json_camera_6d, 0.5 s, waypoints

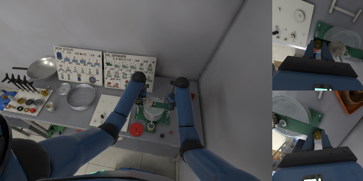R 231 97 863, 0 58 81, 93 -29 21, 27. L 15 67 886, 0 59 81, 100 5 -3, 27. Base. Camera 951, 0 -58 -81
{"right": {"position": [0.231, 0.097, 0.863], "rotation": [-0.361, -0.756, 0.546, 0.933, -0.293, 0.211], "gripper": 0.027}, "left": {"position": [0.015, 0.067, 0.886], "rotation": [0.059, -0.809, 0.585, 0.998, 0.048, -0.033], "gripper": 0.027}, "base": [0.000, 0.000, 0.000]}

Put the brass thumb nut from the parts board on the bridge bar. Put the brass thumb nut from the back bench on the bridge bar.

{"right": {"position": [0.230, 0.097, 0.863], "rotation": [-0.361, -0.756, 0.546, 0.933, -0.293, 0.211], "gripper": 0.042}, "left": {"position": [0.015, 0.066, 0.886], "rotation": [0.058, -0.809, 0.585, 0.998, 0.048, -0.033], "gripper": 0.042}, "base": [0.000, 0.000, 0.000]}
